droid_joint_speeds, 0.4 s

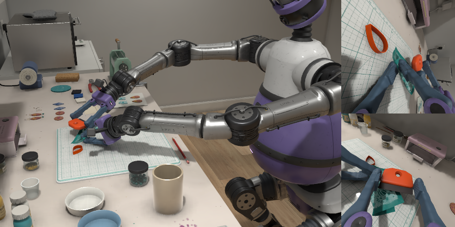R joints 88 22 -99 58 -109 18 25, 794 -100 61, 79 43 -44, 48 -88 0, 73. L joints 77 2 -75 36 93 -28 64, 786 -30 26, 64 -61 -47, 34 -33 88, 1. Torso joints 27. Camera 816 1085 570, -25 -88 -39, -96 28 0

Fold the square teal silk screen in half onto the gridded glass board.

[-0.09, -0.02, 0.00, -0.05, -0.08, -0.07, 0.03, 0.42, 0.00, 0.00, 0.00, 0.00, 0.00, 0.00, 0.00, 1.00, 0.000]
